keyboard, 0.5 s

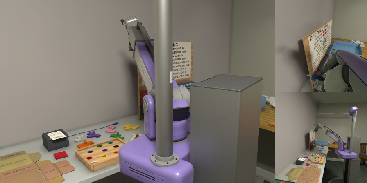R -36 94 1571, -42 79 46, 77 3 64, 0, tips 17 38 122, 17 61 122, 7 33 70, -8 29 64, -18 31 57. Base. Camera 626, -1 22 97, 100 3 0

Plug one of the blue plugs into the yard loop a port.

> d52 f7 s5 e3 thumb 1 -2 1 index -1 3 1 middle 0 0 -1 ring -1 0 -1
